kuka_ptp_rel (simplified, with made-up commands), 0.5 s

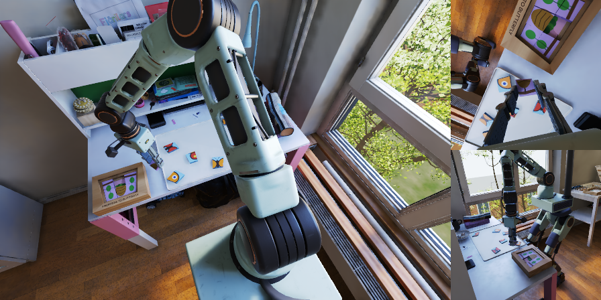R joints 3 51 44 103 -50 52 -68, 460 212 84, -1 -10 -99, 71 70 -8, 41. Torso joints 285. Base. Head -22 55. Camera -13 108 729, 53 -21 -82, -37 -93 0

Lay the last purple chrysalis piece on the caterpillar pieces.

PTP_REL {A1 -12.88, A2 7.50, A3 4.54, A4 -10.54, A5 -8.88, A6 8.10, A7 -23.77}
GRIP(38.7)
